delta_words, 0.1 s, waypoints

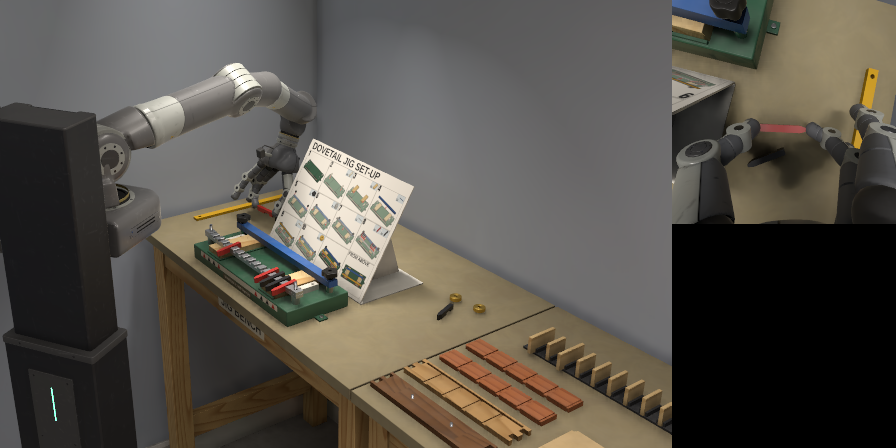R -188 992 2373, -32 91 -27, -72 -4 69, 62, tips 0 -45 176, 30 95 176, 0 40 178, -30 95 176. Base. Camera 1053, 0 40 91, 100 0 0

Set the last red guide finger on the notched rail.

R left 51 up 38 near 20 tipaway 3 ccw 21 tipright 5 close 15t500506500m500492499r500501500 B500500500
